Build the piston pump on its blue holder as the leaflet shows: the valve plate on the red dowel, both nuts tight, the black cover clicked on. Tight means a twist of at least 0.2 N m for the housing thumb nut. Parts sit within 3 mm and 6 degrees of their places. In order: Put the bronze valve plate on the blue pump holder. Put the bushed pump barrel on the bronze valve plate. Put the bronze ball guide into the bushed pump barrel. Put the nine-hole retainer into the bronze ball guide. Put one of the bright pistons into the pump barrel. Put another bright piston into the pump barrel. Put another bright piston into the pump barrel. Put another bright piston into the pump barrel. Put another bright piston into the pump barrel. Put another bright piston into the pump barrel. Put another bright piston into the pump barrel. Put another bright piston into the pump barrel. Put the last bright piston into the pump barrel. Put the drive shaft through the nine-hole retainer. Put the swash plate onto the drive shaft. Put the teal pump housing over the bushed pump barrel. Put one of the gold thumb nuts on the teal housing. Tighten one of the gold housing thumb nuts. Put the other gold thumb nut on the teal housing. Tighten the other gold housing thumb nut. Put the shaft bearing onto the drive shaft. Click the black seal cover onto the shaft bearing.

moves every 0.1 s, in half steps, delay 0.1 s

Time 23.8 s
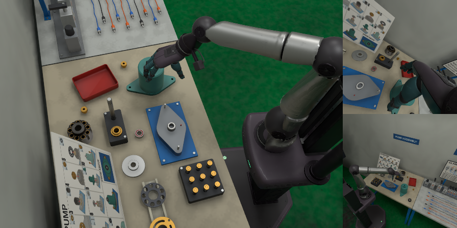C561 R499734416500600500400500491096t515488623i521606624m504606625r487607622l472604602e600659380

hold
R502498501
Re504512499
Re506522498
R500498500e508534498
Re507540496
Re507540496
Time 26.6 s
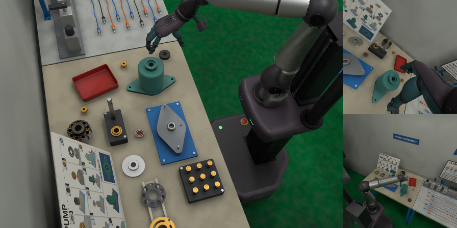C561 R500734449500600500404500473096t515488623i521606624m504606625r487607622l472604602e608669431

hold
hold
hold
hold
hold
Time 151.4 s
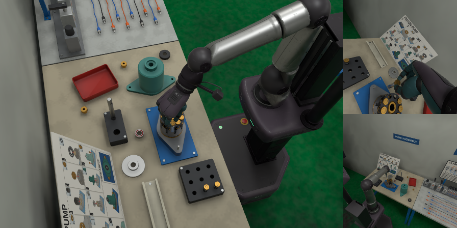C561 R504741379500600499428500431005t515534624i516562625m507545562r490543556l478542550e602669431

R482518542
R492520519
R499512508502500500500
hold
hold
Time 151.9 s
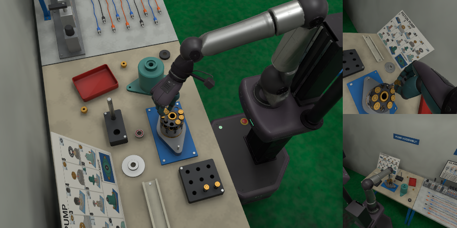C561 R500743388500600500428500431005t515534624i516562625m507545562r490543556l478542550e600669431

hold
hold
hold
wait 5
R502504502496500502500
R502510502494500505500
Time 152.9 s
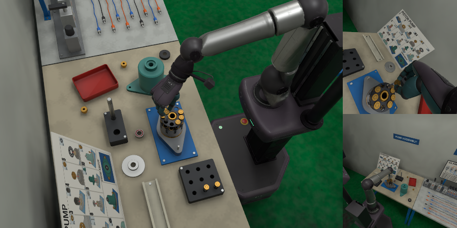C561 R500743388500600500428501431005t515534624i516562625m507545562r490543556l478542550e600669431

R502516502494500505500
R500524502
R500534502
R500544502
R502550502
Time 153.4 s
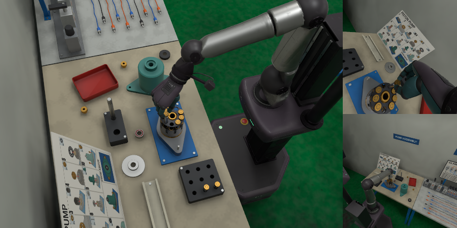C561 R500747388498600498428497431005t515534624i516562625m507545562r490543556l478542550e600669431

R502550502
R502546502
R502536502
R502522502
hold
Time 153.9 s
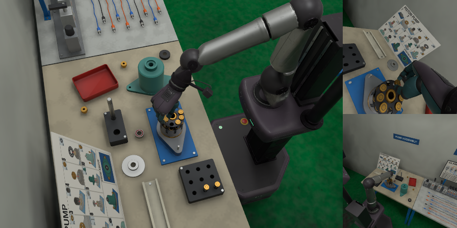C561 R500757388498600498428497431005t515534624i516562625m507545562r490543556l478542550e596669430

hold
hold
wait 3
R502498500
hold
hold
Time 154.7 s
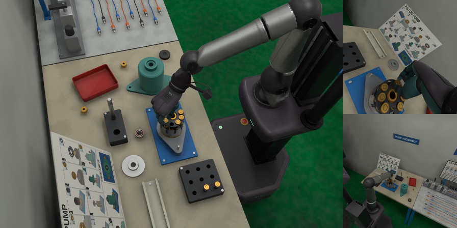C561 R500759388498600498428497431005t515534624i516562625m507545562r490543556l478542550e596669430

hold
R502500502t501505499i501495499
Rt500501500i500501500
R502502502t500498500i500502500
Rt500497500i500503500
hold
Rt500497500i500501500m500500501
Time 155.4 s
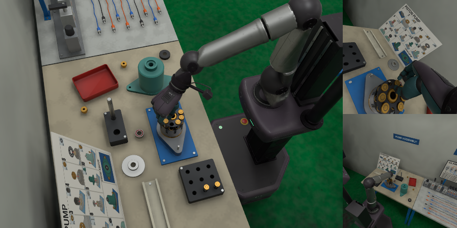C561 R500759388498600498428497431009t515531624i516564625m507545562r490543556l478542550e596669430

Rt500497500
Rt500497500
R502490502t500496500
R502478502
R507464493
R518458476500496500500t500499501i500501500m500499505r500499502l500499501
R535464448500494500500m500500506r500498506l501498505
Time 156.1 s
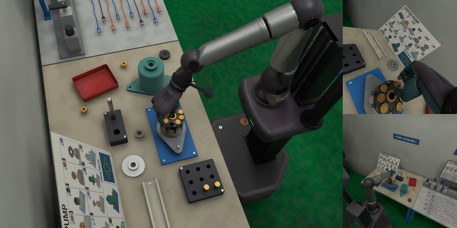C561 R501756387498600498428497431013t515527623i516565625m507545564r490543556l478542550e597669430

R553478421500488500500i499502500m500499504r500499505l501497505
R567496401500486500500m500498504r500497504l501499506
R572510393502484500500m499499504r500498503
R576522390502482500500m499499504r500499503l500500503
R574530390502480500500r500500502
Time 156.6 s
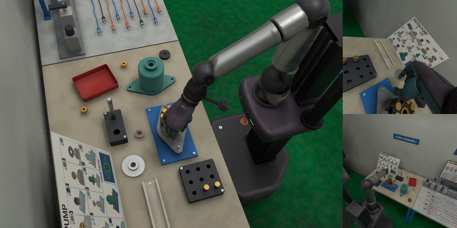C561 R512753370499600498434498425014t515527624i515567625m506543572r490539563l479539558e601669430

R574538390500480498500m500501502r500500502l500500501
R574544392500480498500r500501502
R572548395500482498500m500501501
R569554399500482500500
R562558410500484500500e465508453
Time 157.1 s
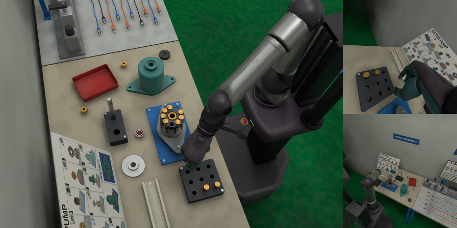C561 R527762347500600499445499416014t515527624i515568625m506543574r490540566l478539559e597669427

R551560427500488500500
R537554448
R523542472498496500500
R511528489
R506514497
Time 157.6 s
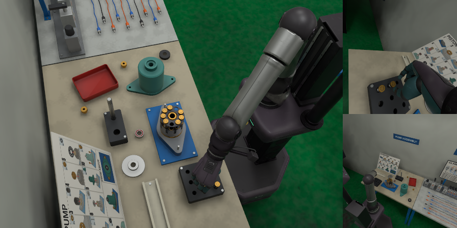C561 R535773334500600500451500413014t515527624i515568625m506543574r490540566l478539559e590671418

hold
hold
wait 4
R500508504
R501516506502500500500
R503522506
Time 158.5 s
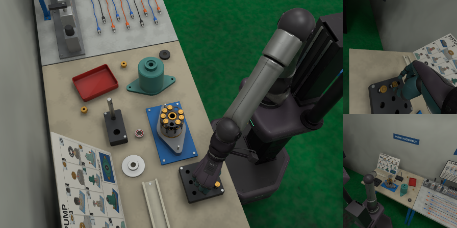C561 R535775334500600499451499413014t515527624i515568625m506543574r490540566l478539559e589671417

R502520504t500505500i500496500
R502514502
R500508502t500505500i500496500
Rt500504500i501496500
R500500502t500504500i501496500
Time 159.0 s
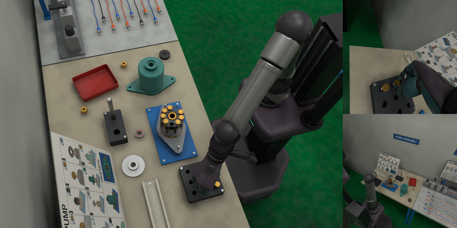C561 R536778334500600500451500413008t515531624i515564625m506544574r490540566l478539559e587672416

Rt500501500i500499500
Rt500505498i500496498m500500499r500500499
Rt501509497i501492497m500500497r500500497l500500498
Rt501511496i502489497l501500497
R502490502m500500497r500500497
R502472502i501490497m500500497r500500497l501501498
R500450504m500500497r500500497l501501498
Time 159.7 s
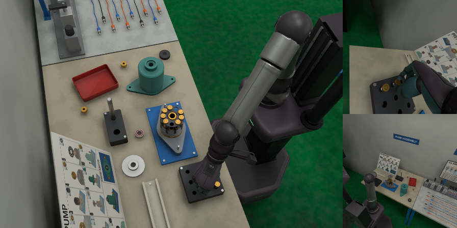C561 R535778334500600500451500413004t515534624i516562625m506544571r490540563l479539556e587672416

R499428508m500500497r500500497l500500498
R490412525m500500497r500500497l500500498
R481404554
R470402583m500500497r500501498l500501498
R464408604
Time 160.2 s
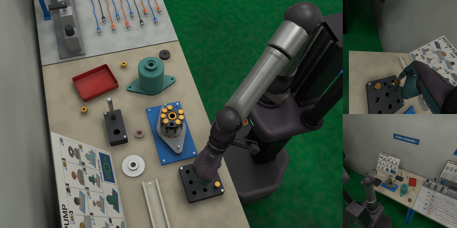C561 R533763339500600500451500413004t515534624i515562625m506544566r490540559l479540553e594670422

R459416614
R455424619m500501498r499501498l500501499
R452430623
R452434627
R450440631r500502499
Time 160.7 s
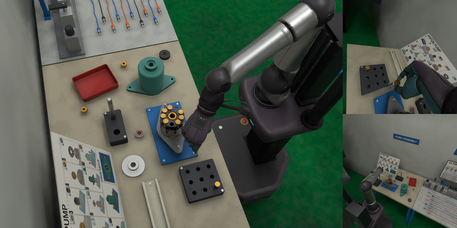C561 R524747362500600500451500413005t515534624i515562625m506545563r490542556l478542551e606669432

R450448633
R448458634
R449468635
R452488625
R460514608
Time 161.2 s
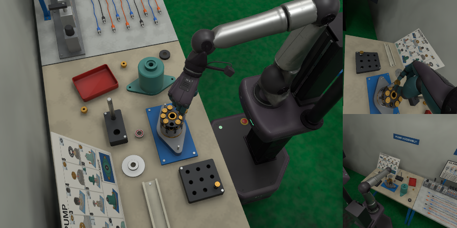C561 R514737389500600500451500413005t515534624i515562625m506545563r490543556l478542551e609669434

R471532577
R484538546
R494530521
R499518508
hold
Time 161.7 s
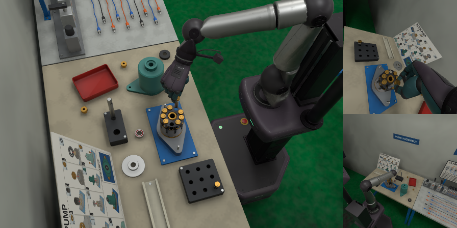C561 R509743402500600500451500413005t515534624i515562625m506545563r490543556l478542551e605669432

hold
hold
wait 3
R502504500498502500500
R504510500496502500500
R504518500
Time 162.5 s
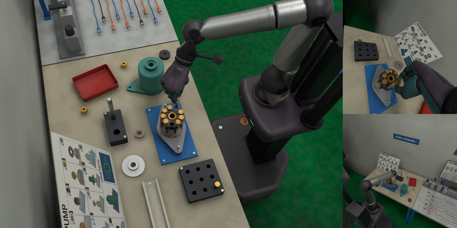C561 R509744402500600500451500413005t515534624i515562625m506545563r490543556l478542551e604669432

R502524500
R500534500
R500544502
R500548502
R502550502
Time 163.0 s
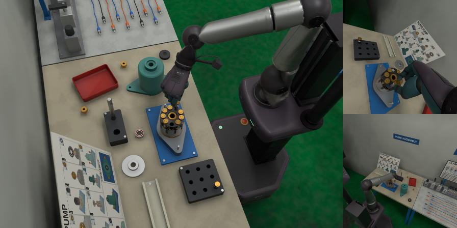C561 R509751401500600498450499413005t515534624i515562625m506545563r490543556l478542551e603669431

R502542502
R502534502
R502520502
hold
hold
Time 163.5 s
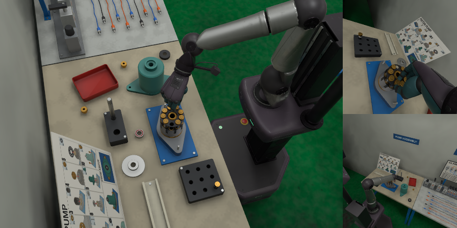C561 R509758402500600498450499413005t515534624i515562625m506545563r490543556l478542551e599669430

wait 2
R500500502t501505499i501495499
Rt500501500i500499500
Rt500498500i500502500
Rt500497500i500504500
R502500502
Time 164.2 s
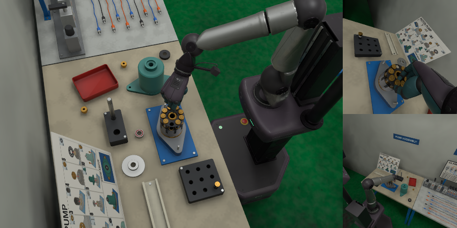C561 R509759402500600498450499413007t515532624i515563625m506545563r490543556l478542551e599669430

Rt500496500m500498503r500498504l500498502
Rm500498507l501498503
Rt500497500m500499509r500498507l501498506
R500490500
R502476500r500499504
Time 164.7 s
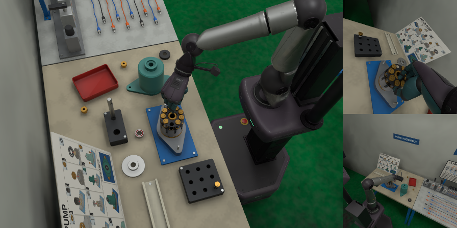C561 R510759402500600498450499413012t515527624i516566625m507543571r490541562l479539556e599669430

R509462485500498502500m500500502r500500502l500500502
R524458462500496502500r500500502
R542466430500494500500
R557482402500492500500i500501500m500501501l500500501
R567500383500488500500r500500501
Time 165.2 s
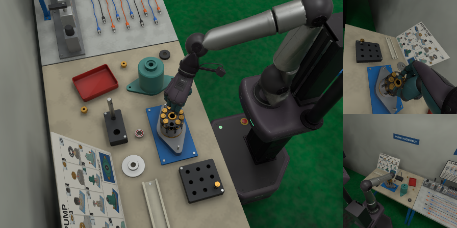C561 R513752394499600499452498412013t515527624i516567625m507543573r490540565l479539559e604669432

R570512375500488500500
R572522375500486500500
R572530375500486500500
R573536377500486500500
R571540377500486500500
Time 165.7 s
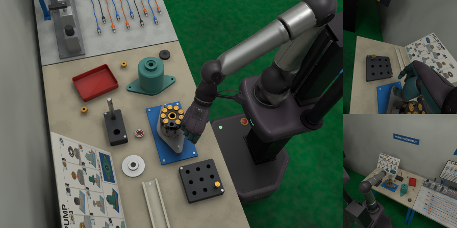C561 R527756368500600499461499408014t515527624i516568625m507544574r490540566l478539559e607669433

R569546379500488500500
R567552381500488500500
R562558392500490500500
R554560408500490500500
R542556434
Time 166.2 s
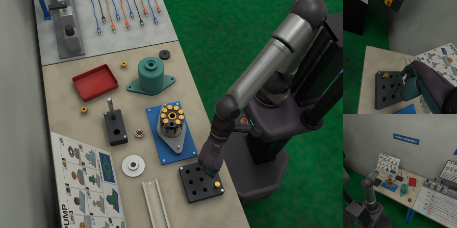C561 R541766344500600501469500405014t515527624i516568625m507544574r490540566l478539560e599669427

R526546459
R514530481
R506516495
hold
hold
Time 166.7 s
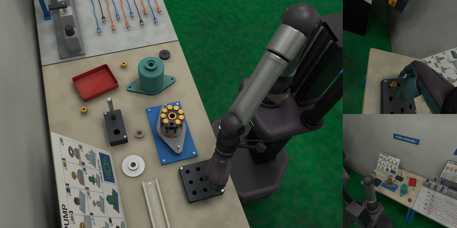C561 R545774337500600500471500404014t515527624i516568625m507544574r490540566l478539560e592670421

hold
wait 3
R502508502498498500500
R502516504
R502522504
R500520504t500504500i500496500
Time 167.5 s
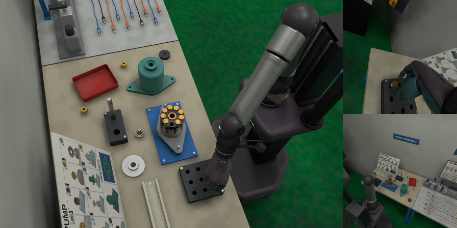C561 R545775337500600500471500404014t515527624i516568625m507544574r490540566l478539560e591670421

R502516502
Rt500504500i500495500
Rt500503500i500495500
Rt500503500i500495500
Rt500499500i500499500
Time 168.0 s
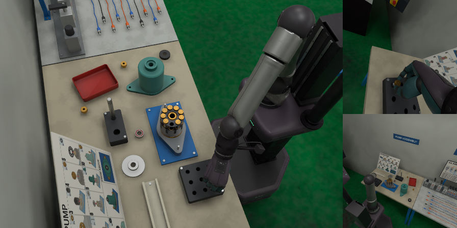C561 R545779337500600500472500404007t515531624i516562626m507544574r490540566l478539560e589671420

Rt500503499i500496499r500500499
R500500502t500508498i501492497m500500497r500500497l501500498
Rt501512497i502489497
R500490502t501511497i502490497m500500497r500500497l501500497
R500474504t501512497i502490497m500500497r500500497
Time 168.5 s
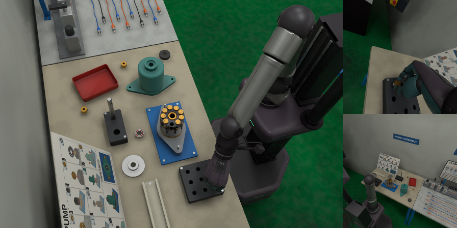C561 R545779337500600500471500404005t515532624i516560625m507544571r490540563l479539558e589671420

R498450504t501511497i501489496m500500497r500500497l501500497
R499426506m500500497r500500497
R486410521m500500497r500500497l500500498
R466402545m500500497l500500498
R445404572m500500497r500501498l500501498
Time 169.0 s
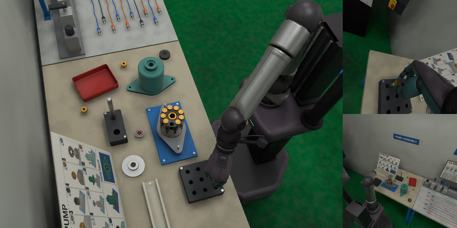C561 R544767338500600499472499404005t515532624i516560625m507544567r490540559l479539554e595670424

R430410587
R423418596m500500497r499501498l500501499
R419426602
R416434607
R414440609500502500500m500501500r500502499l500501499
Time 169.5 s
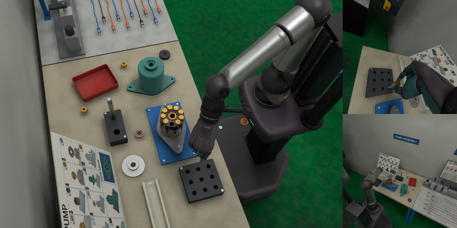C561 R529749356500600499471499404005t515532624i516560625m507544563r490541557l479541552e602669431

R412448611
R412456611
R416470606
R425488596
R443506574
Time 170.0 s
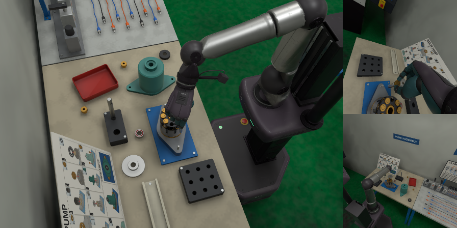C561 R511740378500600499471499404006t515532624i516560625m507545563r490543556l478541551e599669430

R466520545
R486522521
R497514508
hold
hold
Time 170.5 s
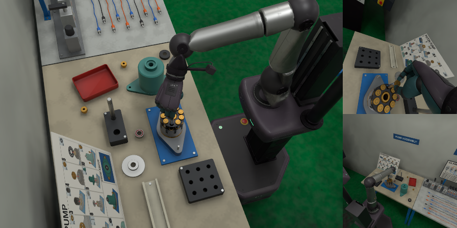C561 R505743386500600499471499404006t515532624i516560625m507545563r490543556l478541551e594669429

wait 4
R502504500502500500500
R502512500
R502520500
R502526500
R502534500
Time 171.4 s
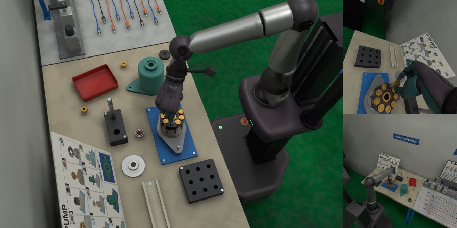C561 R505746385500600500471500404006t515532624i516560625m507545563r490543556l478541551e593670429

R502542502
R500548502e485504487
R502550502
R502542502
R502532502
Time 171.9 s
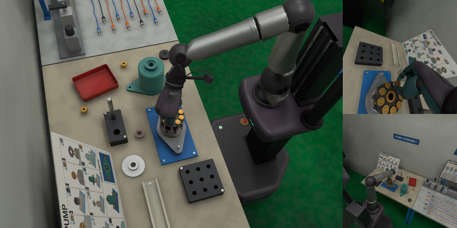C561 R505755385500600500471500404006t515532624i516560625m507545563r490543556l478541551e590670427

R500518502
R502508502
hold
hold
hold
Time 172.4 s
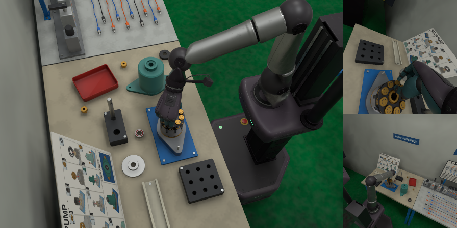C561 R505758385500600500471500404006t515532624i516560625m507545563r490543556l478541551e589670426

R502500502t501506499i501495499
Rt500501500i500499500
Rt500498500i500502500
R500500502t500496500i500504500
Rt500496500
Rt500497500i500504500m500500502r500499502l500499501
Rr500497503l501498503
